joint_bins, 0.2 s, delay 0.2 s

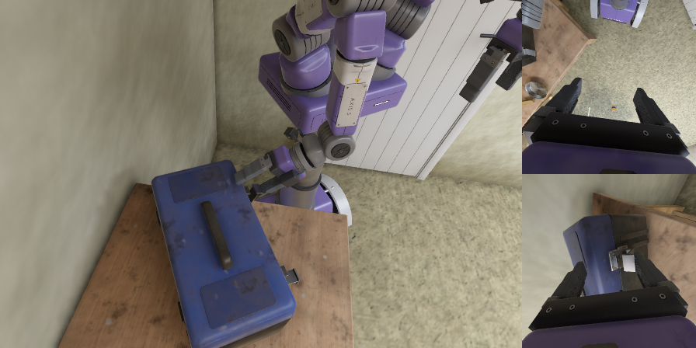R joints -4 41 -24 133 -85 57 79, 269 -411 157, -23 -76 -61, 5 61 -79, 86. L joints -46 31 -18 77 -8 84 32, 429 -17 445, 0 0 -100, 0 100 0, 94. Torso joints 379. Camera 679 -651 775, -54 34 -77, 45 89 8

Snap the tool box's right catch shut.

130 125 127 128 128 124 123 233 128 128 128 128 128 128 128 255 128
